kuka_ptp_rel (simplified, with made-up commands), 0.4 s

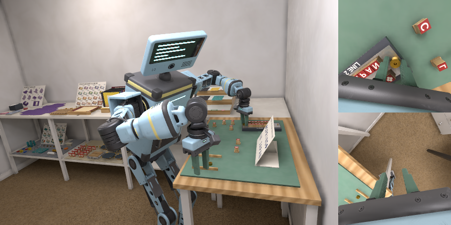R joints 115 54 -77 85 -90 105 40, 540 -373 214, 0 1 -100, -14 -99 -1, 36. L joints 78 97 -72 120 -95 74 87, 328 489 47, 1 0 -100, -89 46 -1, 27. Torso joints 442. Base. Camera 941 -953 633, -64 71 -29, 76 64 -11

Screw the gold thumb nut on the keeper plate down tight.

R: PTP_REL {A1 -0.19, A2 -0.02, A3 -0.09, A4 -0.05, A5 -0.04, A6 -0.14, A7 -0.04}
L: PTP_REL {A1 4.16, A2 -0.25, A3 -4.08, A4 -0.29, A5 0.01, A6 0.42, A7 50.71}
SET_torso({t1 0.9})
